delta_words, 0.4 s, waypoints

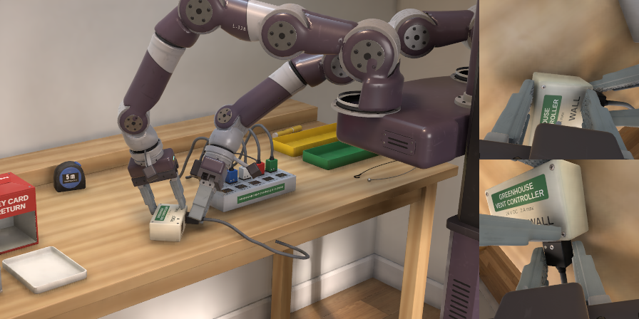R -74 686 1595, -31 81 -50, 5 54 84, 30. L -140 667 1607, 28 94 18, 96 -28 -8, 55. Camera 715, 1 33 94, 100 -3 0

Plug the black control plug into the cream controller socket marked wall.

R right 3 down 2 tipleft 1 close 30 L left 1 down 3 near 1 tipright 1 close 3
